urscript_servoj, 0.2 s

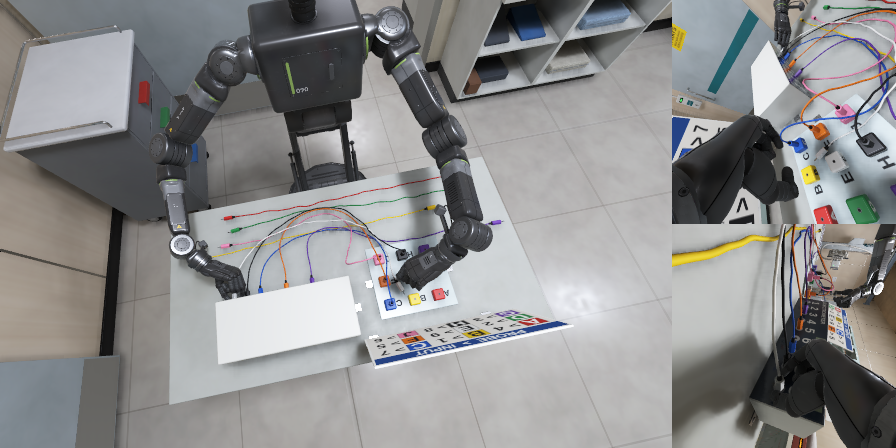R joints 28 53 -34 70 -57 40 35, 573 -382 46, 84 0 -54, 0 100 0, 13, tips 15 27 124, 15 67 126, 6 44 74, -10 40 66, -21 39 60. L joints 66 19 -39 47 76 -78 -76, 642 167 149, 23 2 -97, -10 99 0, 18, tips 17 -23 107, 17 -68 108, 6 -44 74, -10 -40 66, -22 -39 59. Torso joints 351. Base. Camera 770 -48 1003, -36 3 -93, 19 98 -5
servoj([0.4851, 0.9305, -0.5972, 1.2205, -0.9883, 0.6900, 0.6023]) # right
rq_move(221) # right
set_thumb([0.015, 0.027, 0.124]) # right
set_index([0.015, 0.067, 0.126]) # right
set_middle([0.006, 0.044, 0.074]) # right
set_ring([-0.010, 0.040, 0.066]) # right
set_little([-0.021, 0.039, 0.060]) # right
servoj([1.1566, 0.3386, -0.6782, 0.8273, 1.3180, -1.3679, -1.3297]) # left
rq_move(207) # left
set_thumb([0.017, -0.023, 0.107]) # left
set_index([0.017, -0.068, 0.108]) # left
set_middle([0.006, -0.044, 0.074]) # left
set_ring([-0.010, -0.040, 0.066]) # left
set_little([-0.022, -0.039, 0.059]) # left
set_torso([0.351])
set_base([0.000, 0.000, 0.0000])

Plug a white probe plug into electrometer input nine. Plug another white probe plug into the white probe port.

rq_move(220) # right
set_thumb([0.015, 0.028, 0.125]) # right
set_index([0.014, 0.067, 0.126]) # right
set_ring([-0.010, 0.040, 0.065]) # right
servoj([1.1567, 0.3278, -0.6807, 0.8176, 1.3137, -1.3598, -1.3311]) # left
rq_move(215) # left
set_thumb([0.017, -0.024, 0.106]) # left
set_index([0.017, -0.066, 0.108]) # left
set_middle([0.006, -0.044, 0.073]) # left
set_base([0.000, 0.000, 0.0002])
